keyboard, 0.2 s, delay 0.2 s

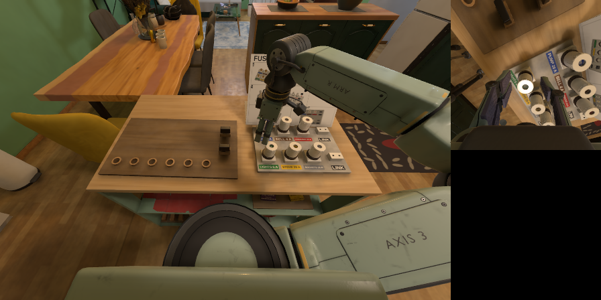R 138 389 365, 0 100 0, 46 -1 89, 56. Base. Head 1 53. Camera 537, 0 80 60, 100 0 0

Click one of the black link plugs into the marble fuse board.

> a45 f11 w4 q8
